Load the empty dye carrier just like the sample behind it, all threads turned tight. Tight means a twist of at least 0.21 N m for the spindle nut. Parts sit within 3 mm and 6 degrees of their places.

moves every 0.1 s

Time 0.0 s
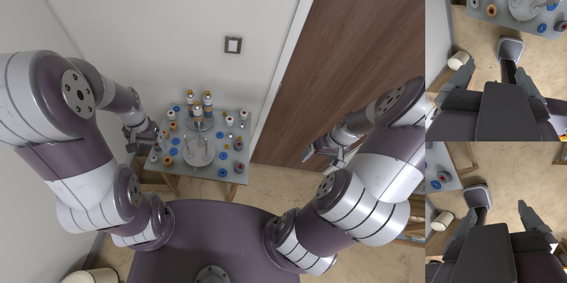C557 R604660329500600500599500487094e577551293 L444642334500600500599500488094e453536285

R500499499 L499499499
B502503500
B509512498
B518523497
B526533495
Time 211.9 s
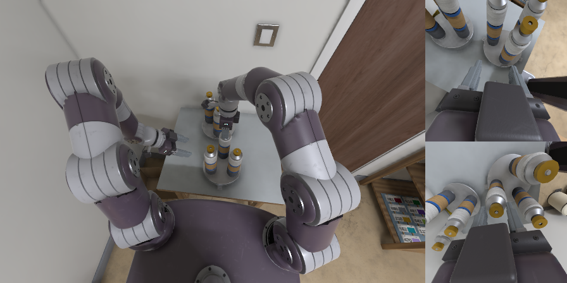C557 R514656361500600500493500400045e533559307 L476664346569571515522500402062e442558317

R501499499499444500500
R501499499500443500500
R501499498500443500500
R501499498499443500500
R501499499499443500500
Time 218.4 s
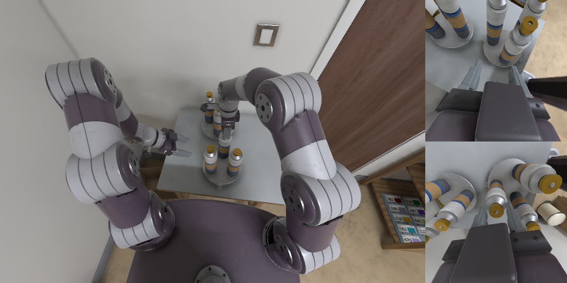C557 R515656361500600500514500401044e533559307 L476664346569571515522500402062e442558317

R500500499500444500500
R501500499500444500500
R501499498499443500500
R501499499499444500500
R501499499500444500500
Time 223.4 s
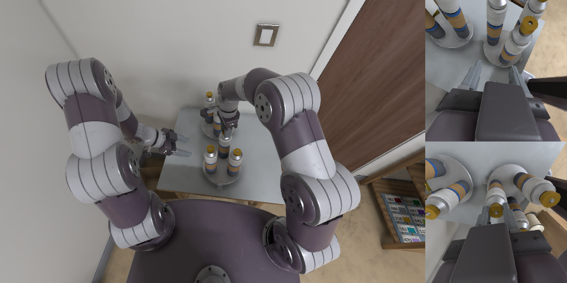C557 R514657361500600500526500404031e533560308 L476664346569571515522500402062e442558317

R501499499501528500500
R501499499501528500500
R501499499501528500500
R501499499501528500500
R501499499501528500500
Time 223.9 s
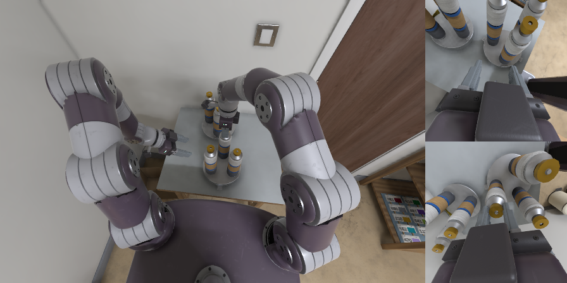C557 R514657361500600500481500402032e533560308 L476664346569571515522500402062e442558317

R501499499501529500500
R501499499501528500500e500497502 Le500500499
R501499499500490500500
hold
R501499499500490500500
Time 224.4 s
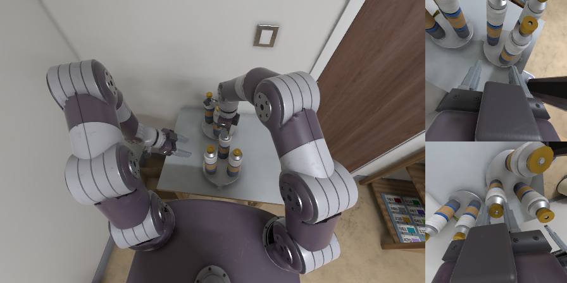C557 R515657361500600500464500407031e533560308 L476665347569571515522500402062e442558316

hold
hold
R501499499500502500500
R501499499500503500500
R501499499500504500500
hold
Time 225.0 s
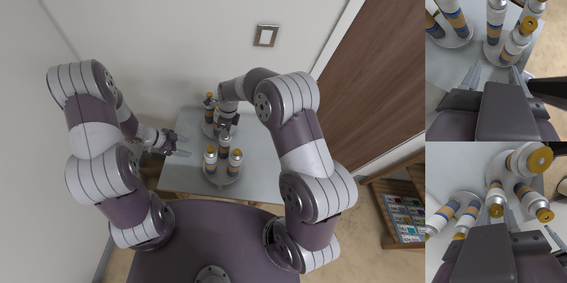C557 R515657361500600500462500407031e533560308 L476665347569571515522500402062e442558316

hold
R500499499500501500519
hold
hold
hold
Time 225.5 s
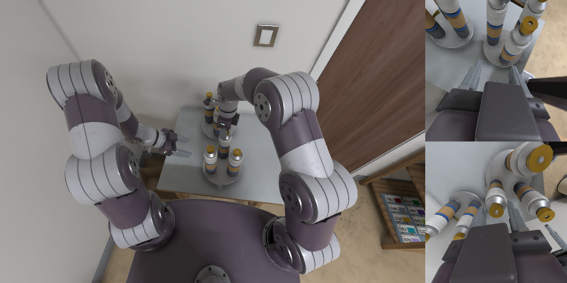C557 R514657361501600499462500408050e533560308 L476665346569571515522500402062e442558316

R501499499500497500500
R501497499500477500500
R501494499500456501500
R501490498500446501500
R501488498500444500500
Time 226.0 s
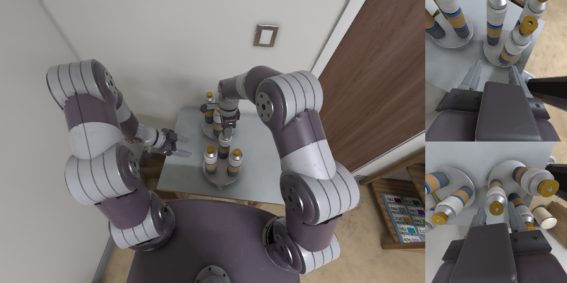C557 R514654361500600500524500403050e533558307 L476665346569571515522500402062e442558316

R500487498500443500500
R499489497499443500500
R497492494499443500500
R495495491500443500500
R492498488500443500500
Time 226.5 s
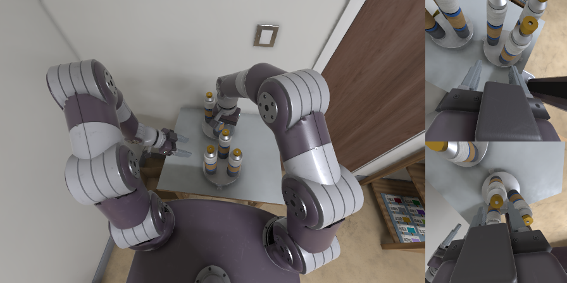C557 R512650358500600500596500472050e533556304 L476665346569571515522500402062e442558316

R491499485499443500500
R489499483499443500500
R488499482500443500500
R487499481500443500500
R487499480499443500500
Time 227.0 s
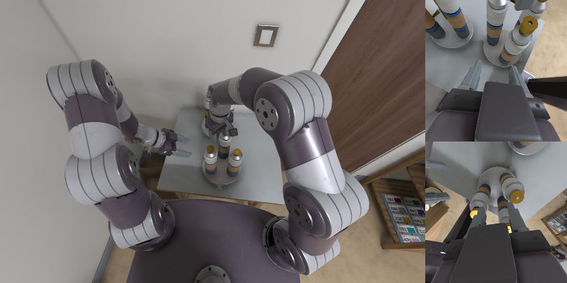C557 R506650350500600500572500570050e531553299 L476665347569571515522500402062e442558316

R487499481499443500500
R488499482500444500500
R489500483500443500500
R491499485499443500500
R493500488499443500500
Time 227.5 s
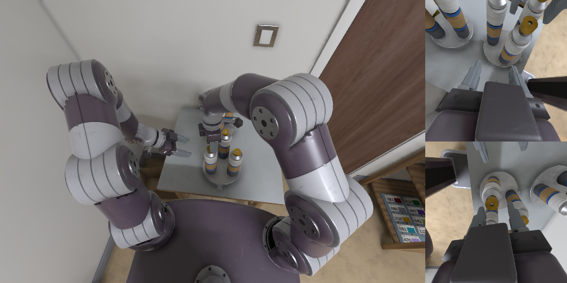C557 R500650342500600500476500597050e528552295 L476665347569571515522500402062e442558317

R495501491500443500500
R498503494500443500500
R499505497499443500500
R500508498499444500500
R501508499500444500500
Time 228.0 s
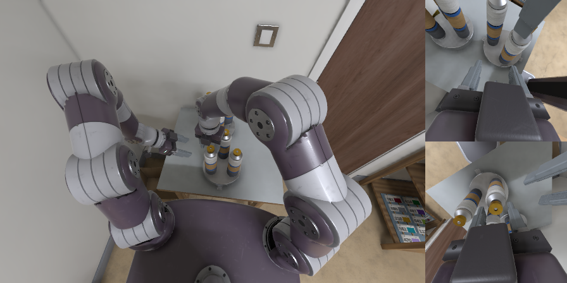C557 R498654340500600500404500527050e527552295 L476665347569571515522500402062e442558317

R501507499500444500500
R501505498500447500500
R501502498500466501500
hold
hold
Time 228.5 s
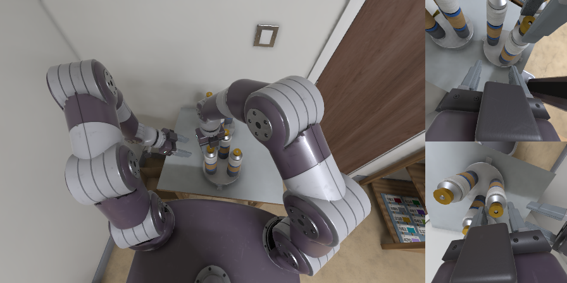C557 R498655340500600500406500467050e527553296 L476665347569571515522500402062e442558317

R501499499500500500500
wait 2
R501499499500524500474
R501499499500547500500
R501499499501556500500
R501500499501556500500
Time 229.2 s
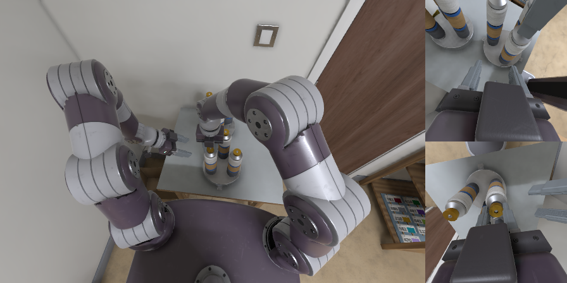C557 R498655340500600500402500521031e526553295 L476665347569571515522500402062e442558316

R501500499500556500500
R501500499500556500492
R501500499501557500500
R501500499501557500500
R500500499500557500500
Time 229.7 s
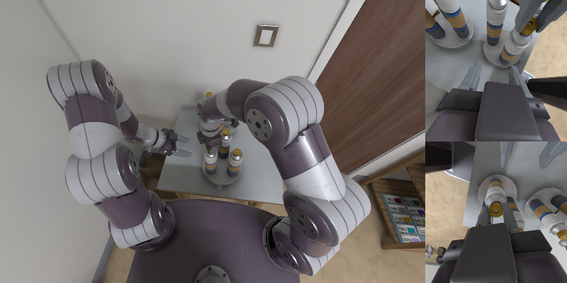C557 R499655340500600500468500595031e527553296 L476665347569571515522500402062e442558317

R500500500500556500500
R500500500501556500500
R500500500501557500500
R500500500501557500500
R500500500501557500500
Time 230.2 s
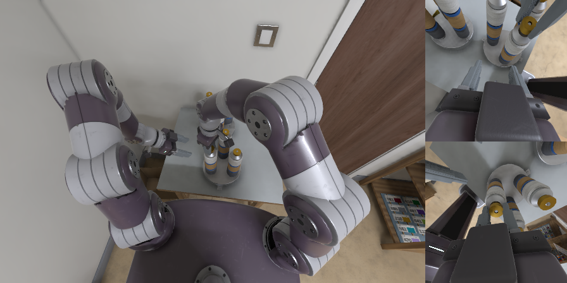C557 R498655340500600499566500575031e526553296 L476665347569571515522500402062e442558317

R501500500501556500500
R501500500501557500500
R501500500502556500500
R501500500502557500500
R501500500501557500500
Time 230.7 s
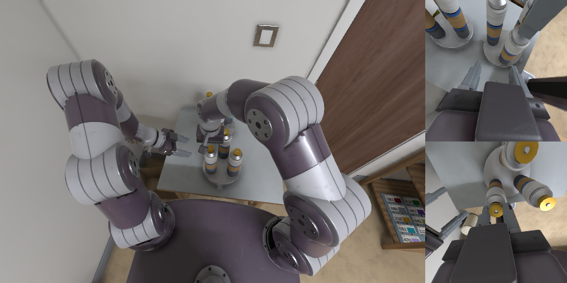C557 R498656340500600500598500481031e527553296 L476665347569571515522500402062e442558317

R501500500500557500500
R501500500501557500500
R501500500501557500500
R501500500500557500500
R502500500500557500500
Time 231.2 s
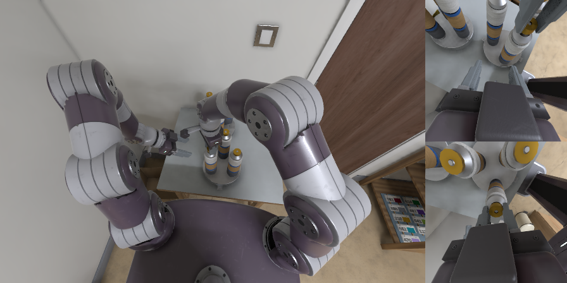C557 R498656340500600500533500405031e527553296 L476665347569571515522500402062e442558317

R502500500501556500500
R502500500501556500500
R502500500501556500500
R502500500501554500500
R502500499501534500500
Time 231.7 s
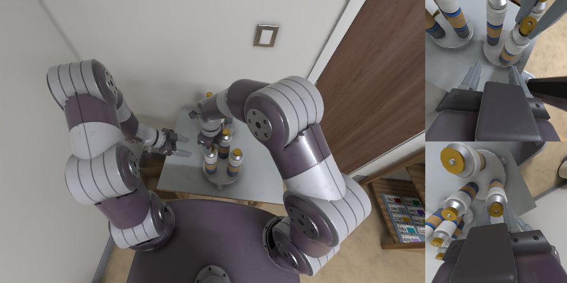C557 R498656340499600500437499423031e527553296 L476665347569571515522500402062e442558317

hold
R501500499500502499500
hold
hold
R501500499501476500514
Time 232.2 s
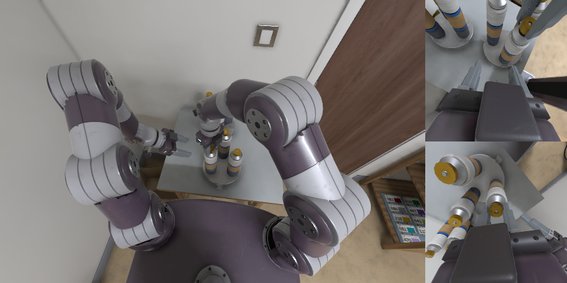C557 R498656340500600499428500431031e526554296 L476665347569571515522500402062e442558317

R502500499500453500500
R501499499500443500500
R501499499500443500500
R501499499500443500500
R501499499500443500500
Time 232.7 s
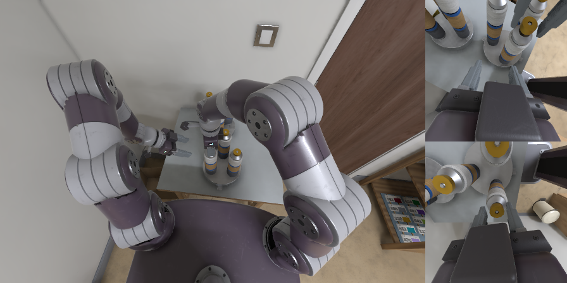C557 R498656340500600500515500401045e527553296 L476665347569571515522500402062e442558316

R501499499500443500500
R501499499500444500500
R501499499499444500500
R501499499499443500500
R501499499500443500500
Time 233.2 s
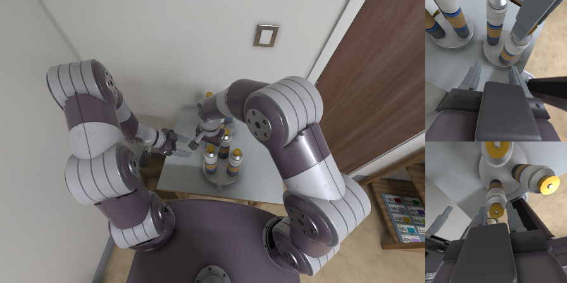C557 R498656340500600500593500464045e527553296 L476665347569571515522500402062e442558317

R501499498500443500500
R501500498500443500500
R501500499500444500500
R501499499500443500500
R501499499500443500500
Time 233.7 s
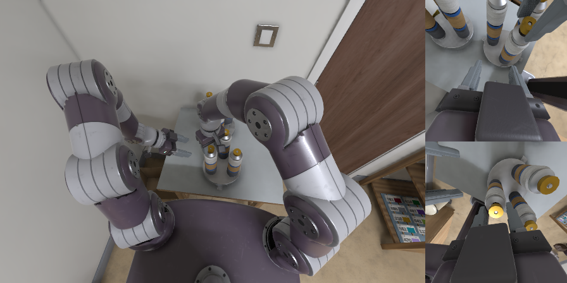C557 R498656340500600500578500563045e527553296 L476665347569571515522500402062e442558317

R501499499500444500500
R501499499500443499500
R501499499500443499500
R500499499500443500500
R501499499500443500500
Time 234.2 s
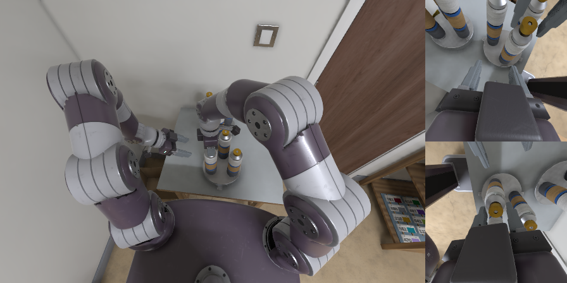C557 R498656340500600500484500599045e527553296 L476665347569571515522500402062e442558317

R501499499500443500500
R501500498500443500500
R501500498500444500500
R501499499500444500500
R501499499500443500500
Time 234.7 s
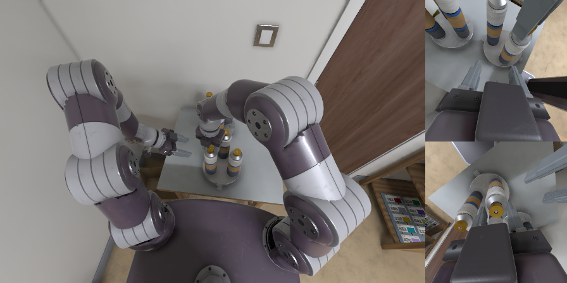C557 R498656340500600500407500536045e527553296 L476665347569571515522500402062e442558317

R501499499500444500500
R501499499500448500500
R501499499500467500500
R501499499500488500500
R501499499500498500500
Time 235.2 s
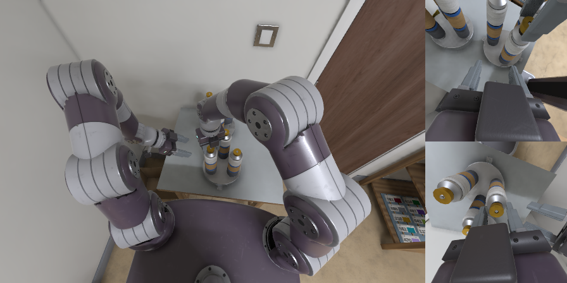C557 R498656340500600500406500466045e527553296 L476665347569571515522500402062e442558317

hold
hold
R501500499500524500479
R501500499500547500500
R501499499500556500500
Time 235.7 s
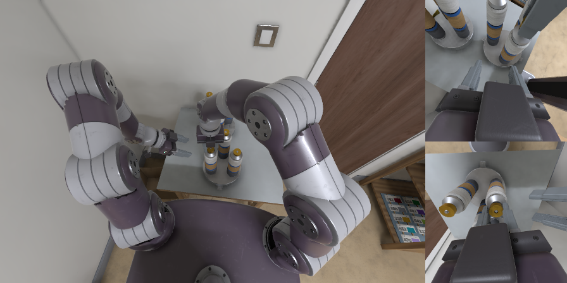C557 R498656340500600500400500508031e527553296 L476665347569571515522500402062e442558317

R501499499501557500500
R501499499501557500492
R501499499500556500500
R500499499501557500500
R500499499501557500500
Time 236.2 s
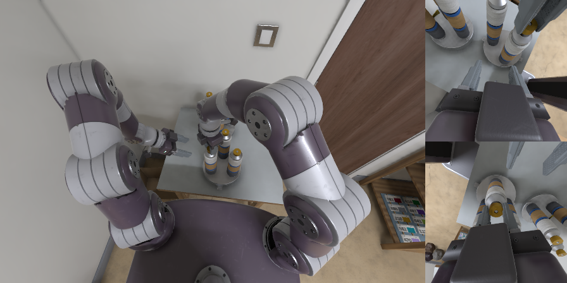C557 R498656340500600500458500591031e526553296 L476665347569571515522500402062e442558317

R500499499501557500500
R500499499501556500500
R500499500501557501500
R500499500501557501500
R500499500501557500500
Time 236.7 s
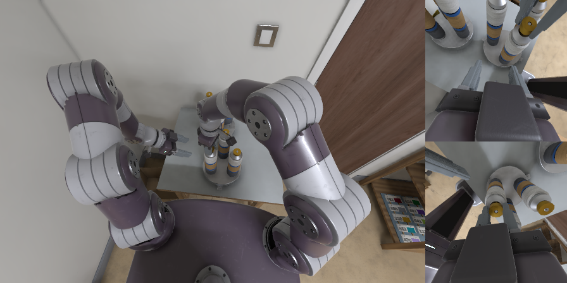C557 R499656340500600499557501582031e527554296 L476665347569571515522500402062e442558317

R500499500501557500500
R500499500501557500500
R500499501502557500500
R500499501502557499500
R501499501501557499500
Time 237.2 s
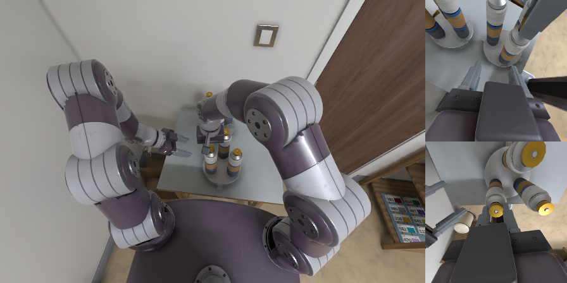C557 R498656340500600499600500493031e526554296 L476665347569571515522500402062e442558317

R501499501501557500500
R501500501501557500500
R501500501501557500500
R502500501501557500500
R502500501501557500500
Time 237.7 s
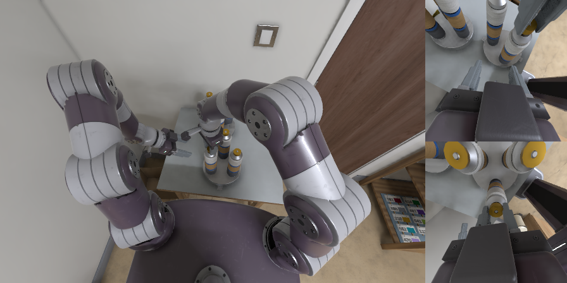C557 R498656340499600499544500410031e527554296 L476665347569571515522500402062e442558317

R502500500501557499500
R502500500501557499500
R502500500501557500500
R502500500501557500500
R502500500501553499500
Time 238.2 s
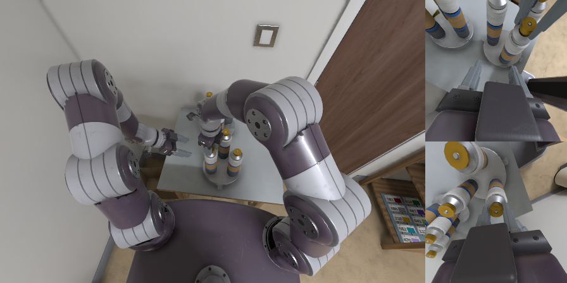C557 R498656340499600499444499417031e527554296 L476665347569571515522500402062e442558317

R502500499501534499500
R502499499501512499500
hold
hold
R502499499501477500514
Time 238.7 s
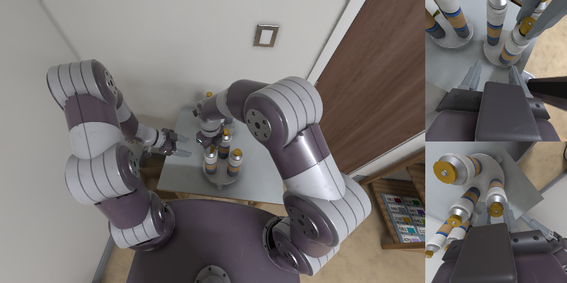C557 R498656340500600499431499428031e527554296 L476665347569571515522500402062e442558317

R502499499500453500500
R502500499500444499500
R501500499500444499500
R500499499500444500500
R500499499500442500500
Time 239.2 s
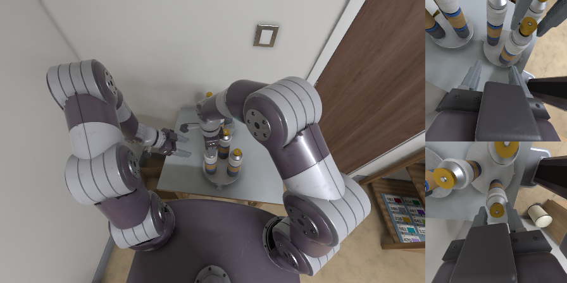C557 R498656340500600500526500403045e526554296 L476665347569571515522500402062e442558316

R501499499500443500500
R501499498500443500500
R501499499500444500500
R501499499499443500500
R501499499499444500500
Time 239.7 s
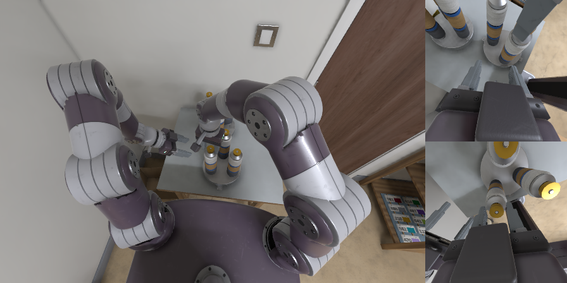C557 R498656340500600500597500474045e526554296 L476665347569571515522500402062e442558317

R501499499500443500500
R501500499500444500500
R501500498500443500500
R501499499500443500500
R501499499500443500500
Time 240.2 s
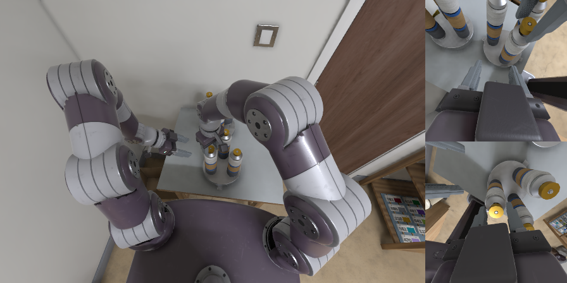C557 R498656340500600500571500571045e527554296 L476665347569571515522500402062e442558317

R501499499500443499500
R501499499500444499500
R501499499499444500500
R501499499499444500500
R501499499500443500500
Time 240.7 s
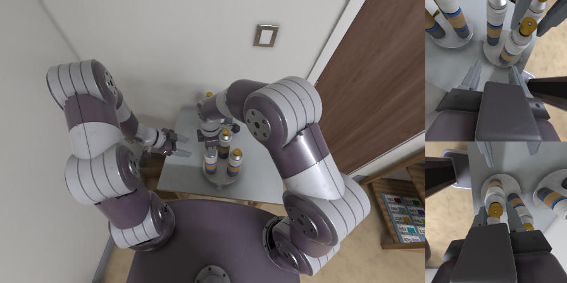C557 R498656340500600500475500597045e526554296 L476665347569571515522500402062e442558316

R501499498500443500500
R501499498500443500500
R501499499500443500500
R501500499500443500500
R501500499500443500500
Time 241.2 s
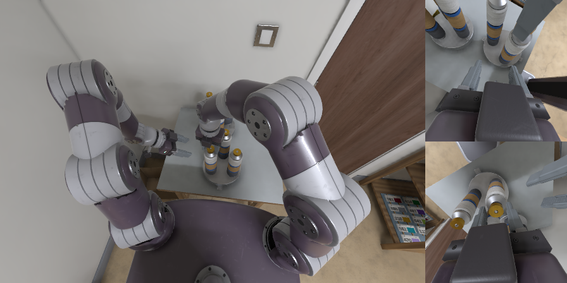C557 R498656340500600500404500526045e526554296 L476665347569571515522500402062e442558317

R501499499500444500500
R501499499500447500500
R501499499500467500500
R501499499500488500500
hold
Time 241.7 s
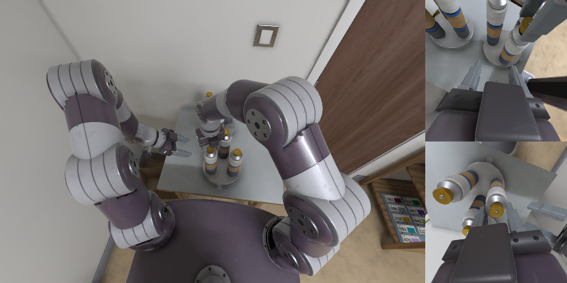C557 R498656340500600500406500466045e526554296 L476665347569571515522500402062e442558317

hold
R501499498500523500479
R501499498500546501500
R501500499500556500500
R501500499501557500500
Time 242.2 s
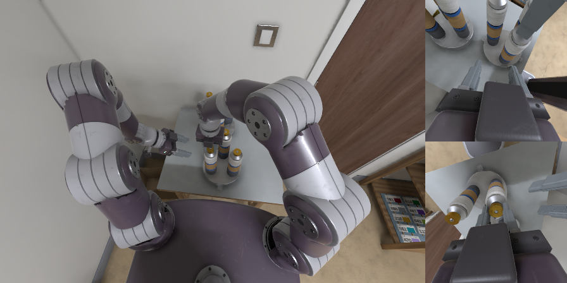C557 R498656340500600500404500530031e526554296 L476665347569571515522500402062e442558317

R501500499501556500500
R501500499500556500490
R501500499500557501500
R500500499501557500500
R500500499501556500500
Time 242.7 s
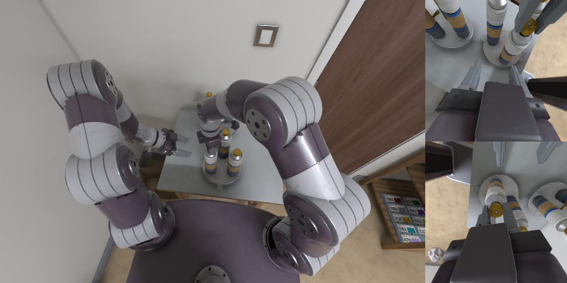C557 R498656340501600500477500597031e526554296 L476665347569571515522500402062e442558317

R500500499501557500500
R500500500501557501500
R500500500501556501500
R500500500501557500500
R500500500501557500500
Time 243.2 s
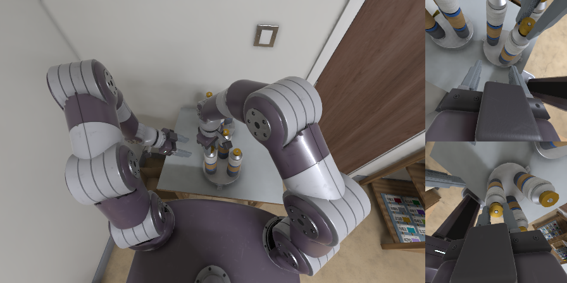C557 R498656340500600499573500569031e526554296 L476665347569571515522500402062e442558317

R500500500501557500500
R500500500501556500500
R501500500501556500500
R501500501501556500500
R501500501501556500500
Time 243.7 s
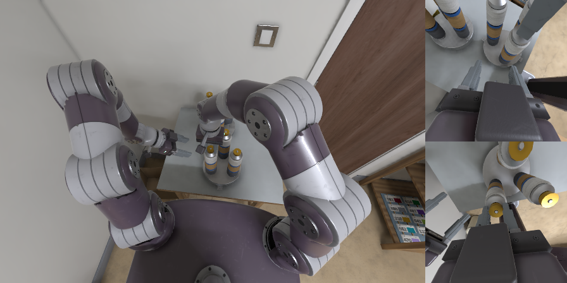C557 R498656340500600500596500472031e527554296 L476665347569571515522500402062e442558317

R501500501501558500500
R501500500501557500500
R501500500501556500500
R501500500501557500500
R502500500501557500500
